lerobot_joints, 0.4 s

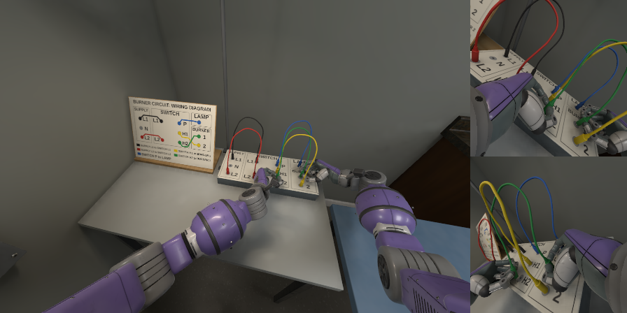R joints 37 27 11 54 90 -71 -17, 524 -287 65, 3 89 -45, 100 -3 1, 0, tips 17 35 106, 19 56 109, 6 45 62, -10 43 56. L joints 44 1 -63 76 -21 -38 133, 513 -197 66, 30 -84 -45, -92 -38 10, 0, tips 20 -35 107, 19 -56 107, 6 -45 62, -10 -43 56. Torso joints 511. Base. Head -3 44. Camera 118 -4 570, 72 -4 -69, -5 -100 0
{"right_j1.pos": 36.6, "right_j2.pos": 27.0, "right_j3.pos": 11.2, "right_j4.pos": 53.6, "right_j5.pos": 90.3, "right_j6.pos": -70.9, "right_j7.pos": -17.5, "right_grip.pos": 0, "right_thumb_x.pos": 17.2, "right_thumb_y.pos": 35.1, "right_thumb_z.pos": 106.5, "right_index_x.pos": 19.4, "right_index_y.pos": 56.5, "right_index_z.pos": 108.9, "right_middle_x.pos": 6.5, "right_middle_y.pos": 44.8, "right_middle_z.pos": 62.4, "right_ring_x.pos": -10.1, "right_ring_y.pos": 42.8, "right_ring_z.pos": 55.6, "left_j1.pos": 43.8, "left_j2.pos": 1.0, "left_j3.pos": -62.8, "left_j4.pos": 75.5, "left_j5.pos": -21.3, "left_j6.pos": -37.7, "left_j7.pos": 132.6, "left_grip.pos": 0, "left_thumb_x.pos": 20.4, "left_thumb_y.pos": -35.1, "left_thumb_z.pos": 106.6, "left_index_x.pos": 18.7, "left_index_y.pos": -55.6, "left_index_z.pos": 107.5, "left_middle_x.pos": 6.4, "left_middle_y.pos": -45.5, "left_middle_z.pos": 62.2, "left_ring_x.pos": -9.8, "left_ring_y.pos": -42.8, "left_ring_z.pos": 55.5, "t1.pos": 510.7, "forward.pos": 0.0, "left.pos": 0.0, "turn_left.pos": 0.0, "pan.pos": -3.0, "tilt.pos": 44.0}

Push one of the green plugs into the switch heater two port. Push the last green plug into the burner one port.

{"right_j1.pos": 36.6, "right_j2.pos": 27.0, "right_j3.pos": 11.2, "right_j4.pos": 53.6, "right_j5.pos": 90.3, "right_j6.pos": -71.0, "right_j7.pos": -17.5, "right_grip.pos": 0, "right_thumb_x.pos": 18.2, "right_thumb_y.pos": 49.2, "right_thumb_z.pos": 99.0, "right_index_x.pos": 21.2, "right_index_y.pos": 42.8, "right_index_z.pos": 100.4, "right_middle_x.pos": 6.5, "right_middle_y.pos": 44.8, "right_middle_z.pos": 62.4, "right_ring_x.pos": -10.0, "right_ring_y.pos": 42.6, "right_ring_z.pos": 55.8, "left_j1.pos": 44.7, "left_j2.pos": 1.6, "left_j3.pos": -63.6, "left_j4.pos": 77.3, "left_j5.pos": -20.3, "left_j6.pos": -39.4, "left_j7.pos": 132.8, "left_grip.pos": 0, "left_thumb_x.pos": 17.4, "left_thumb_y.pos": -47.1, "left_thumb_z.pos": 100.6, "left_index_x.pos": 21.6, "left_index_y.pos": -42.5, "left_index_z.pos": 99.3, "left_middle_x.pos": 6.4, "left_middle_y.pos": -44.7, "left_middle_z.pos": 62.9, "left_ring_x.pos": -9.8, "left_ring_y.pos": -42.9, "left_ring_z.pos": 55.5, "t1.pos": 510.2, "forward.pos": -0.1, "left.pos": 0.0, "turn_left.pos": 0.0, "pan.pos": -2.9, "tilt.pos": 43.9}
